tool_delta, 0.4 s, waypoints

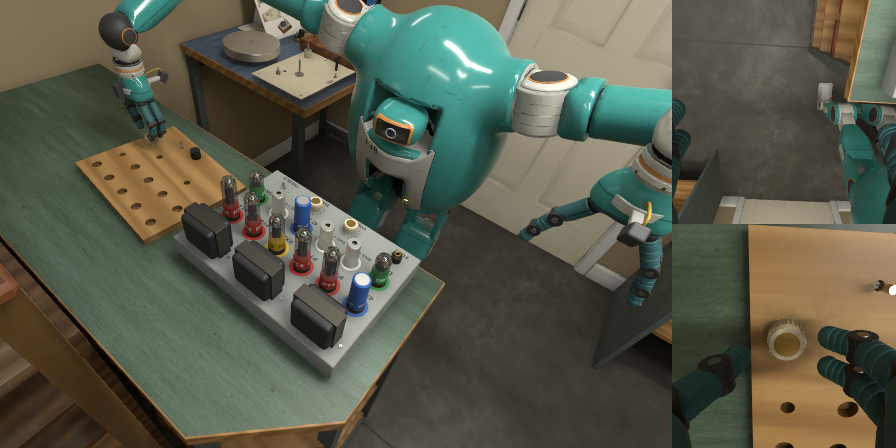R -414 594 836, 1 100 -1, 79 -1 -61, 45, tips 0 -32 145, 12 31 146, -12 31 146. L 376 377 319, 0 100 0, -79 0 61, 126, tips 0 75 145, 12 -74 147, -12 -74 147. Base. Camera 650, 8 73 68, 99 -11 0

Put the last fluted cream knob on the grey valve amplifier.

R500501520500500500488t500506500i500494500m500494500 L500500500 B500500500
